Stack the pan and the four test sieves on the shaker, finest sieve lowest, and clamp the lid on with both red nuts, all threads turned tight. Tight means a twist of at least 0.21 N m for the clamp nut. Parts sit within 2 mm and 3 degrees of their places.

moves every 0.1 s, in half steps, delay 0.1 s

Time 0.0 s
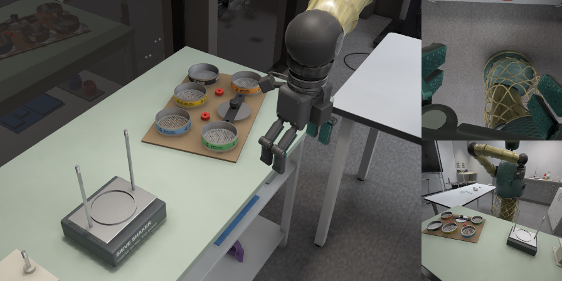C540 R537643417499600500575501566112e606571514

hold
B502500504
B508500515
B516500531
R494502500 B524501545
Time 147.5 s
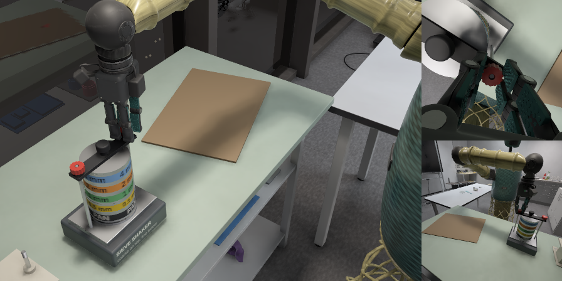C540 R453652445500600499540500592025e533589534

R500500503501608501500
R500500503501606501500
R500500503503606500500
R500500503503608500500
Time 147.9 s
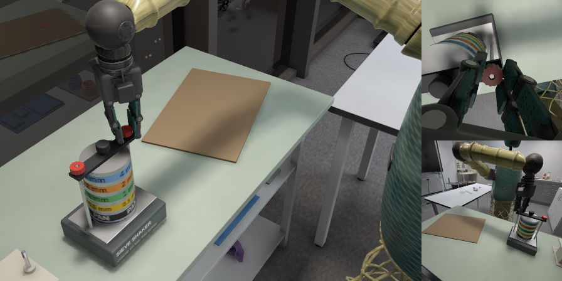C540 R453653445500600499593500536025e535583532

R500500503503608500500
R500500503503608500500e507472487
R501500504503606500500
R501500504503606500500
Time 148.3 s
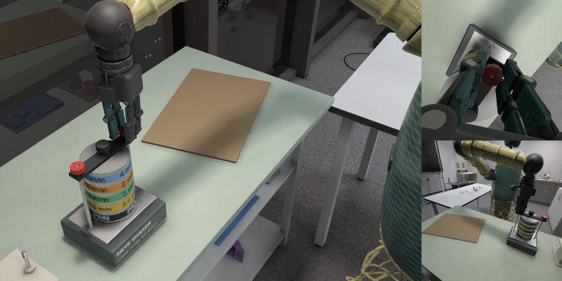C540 R453653445500600500590500457025e536576529

R501500504503606500500
R501500504503608500500
R501500504503610500500
R501500504503610500500
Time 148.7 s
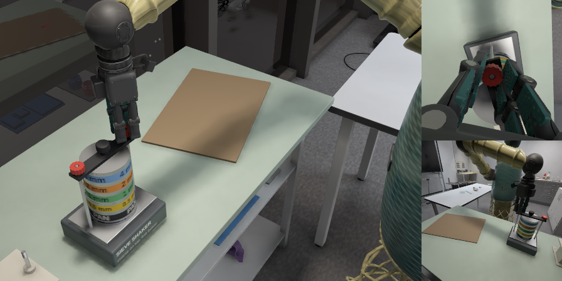C540 R453653445500600499533499405025e538568525

R501500504503612500500
R501500504503612500500
R501500504503612500500
R501500504503612500500e515446449
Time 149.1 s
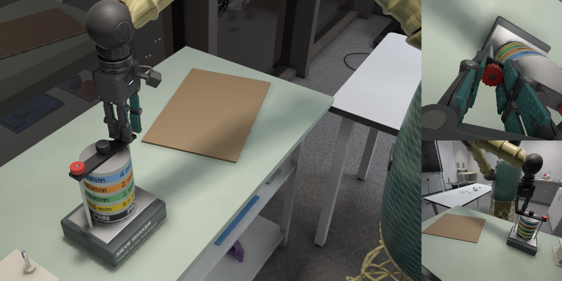C540 R453653445500600499452499412025e541559519

R501500504504614499500
R500500503504614499500
R500500503503612500500
R500500503503612500500
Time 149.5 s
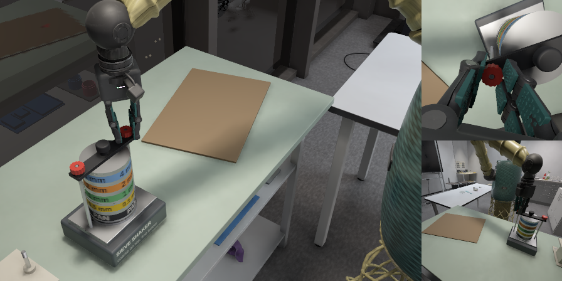C540 R453653445500600499403500477025e544549509

R499500504503612500500
R499500504503598500500
R499498504503556500500
R499498504503518500500
